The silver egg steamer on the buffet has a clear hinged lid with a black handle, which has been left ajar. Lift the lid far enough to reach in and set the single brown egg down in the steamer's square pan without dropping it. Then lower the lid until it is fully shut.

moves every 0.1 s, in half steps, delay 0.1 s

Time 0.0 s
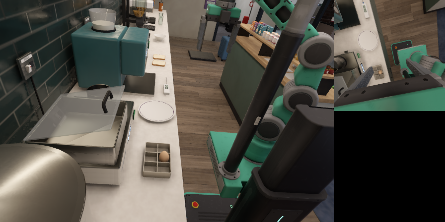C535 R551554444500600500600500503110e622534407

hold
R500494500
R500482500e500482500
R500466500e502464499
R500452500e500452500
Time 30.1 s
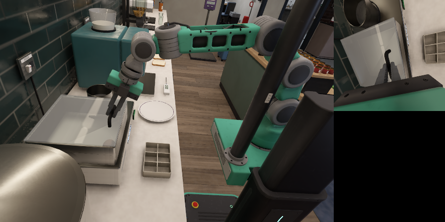C535 R461606391462593495593538502012e578527405

hold
R500500500502500499534
hold
hold
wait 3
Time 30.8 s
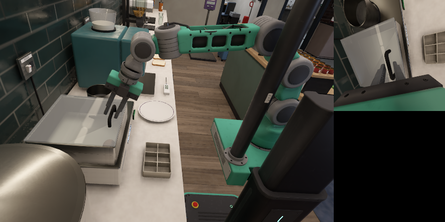C535 R461606391463593496593537502031e578527405

hold
hold
R504488501
R513466502
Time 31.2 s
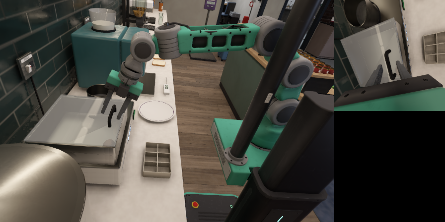C535 R461606391463593496593537503046e578527405

R526442504
R542426506
R554420506
R565420507
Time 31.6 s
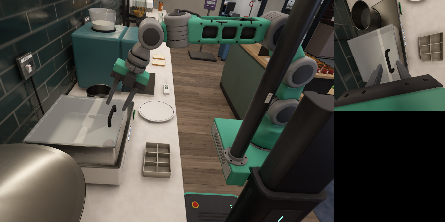C535 R467594392462592496592538503046e583523405

R562430506
R550448506
R530470503
R513488502
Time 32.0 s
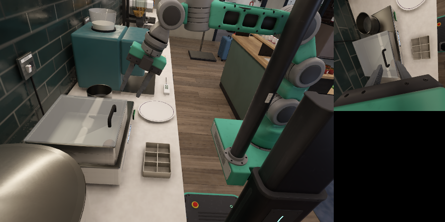C535 R478581393462592496592538503046e596518407

hold
hold
R500500500
hold
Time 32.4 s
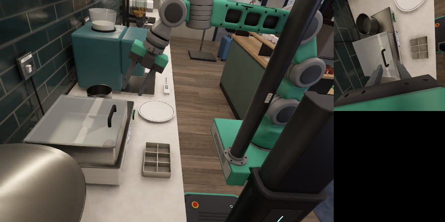C535 R479580394463593496593537503046e597517407

R493508498500500500460
R479522498500500500460
R463538497500500500460
R453546496500500500460
R450552494500500500465
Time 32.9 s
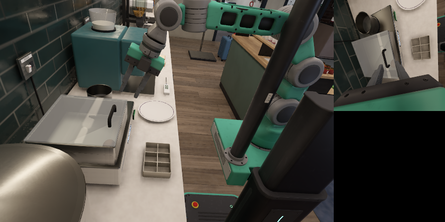C535 R475584393463593496593537503035e593519407

R450552494
R459550496
R470544497
R482536497
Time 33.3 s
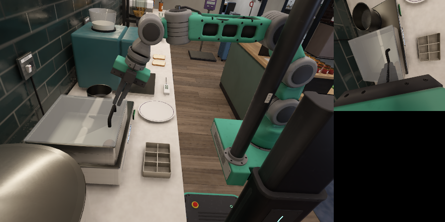C535 R465595392464593496593537503000e583523405

R489530499
R494520500
R498514501
R500508500
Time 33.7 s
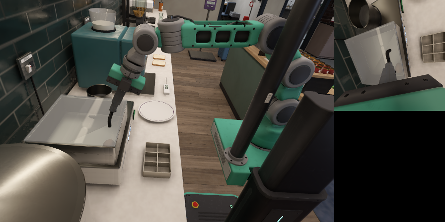C535 R463601392463593496593537503000e580526405

hold
hold
R506486500500500500540
R513470500500500500540
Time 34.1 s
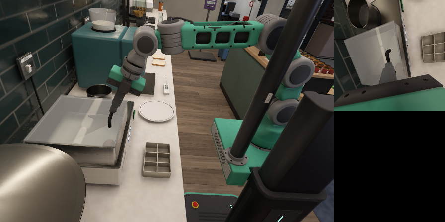C535 R463602392463593496593537503000e580526405

R523446501500500500540
R535438504500500500540
R542436506500500500540
R545444505500500500535
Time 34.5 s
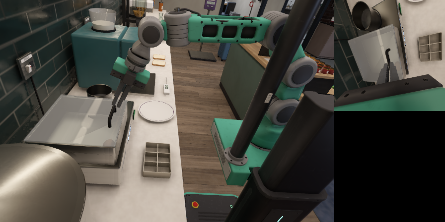C535 R467593392462593496593538503011e585522406

R537456503
R528470502
R513486502
hold
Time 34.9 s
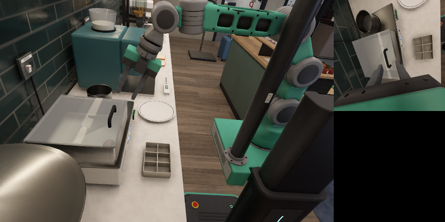C535 R474584393462592496592538503046e593519406

hold
R500500500
Re496508499
hold
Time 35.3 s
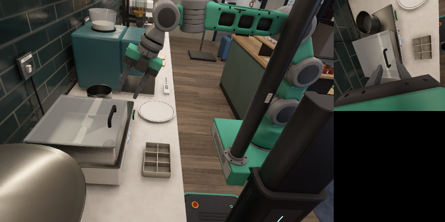C535 R475584393462593496593538503046e593519407

hold
hold
hold
hold
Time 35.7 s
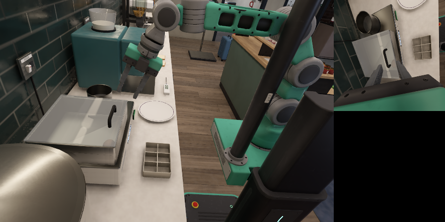C535 R475584393463593496593538503046e593519407

hold
hold
hold
hold
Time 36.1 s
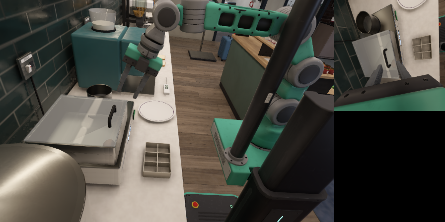C535 R475584393463593496593538503046e593519407

hold
hold
hold
hold
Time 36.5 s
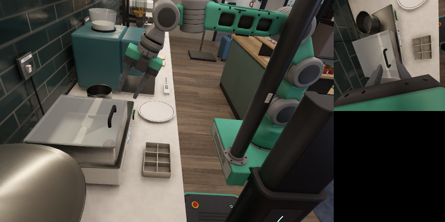C535 R475584393463593496593538503046e593519407

done
